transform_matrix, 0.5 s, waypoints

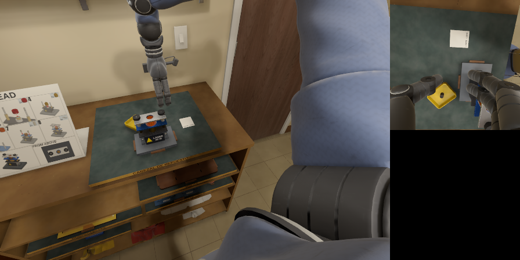R 709 -290 173, -4 0 -100, -96 27 4, 50, tips 0 -37 177, 15 35 178, -15 35 178. Base. Camera 123 -53 587, 58 -41 -70, -57 -82 0
matrix: -0.274 -0.961 -0.041 0.709 -0.962 0.274 0.003 -0.290 0.009 0.041 -0.999 0.173; gripper: 0.050; thumb: 0.000 -0.037 0.177; index: 0.015 0.035 0.178; middle: -0.015 0.035 0.178
base: 0.000 0.000 0.000

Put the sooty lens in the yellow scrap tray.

matrix: -0.274 -0.962 -0.004 0.652 -0.962 0.274 -0.001 -0.374 0.002 0.004 -1.000 0.148; thumb: 0.000 -0.037 0.176; index: 0.015 0.036 0.178
base: 0.000 0.000 0.001
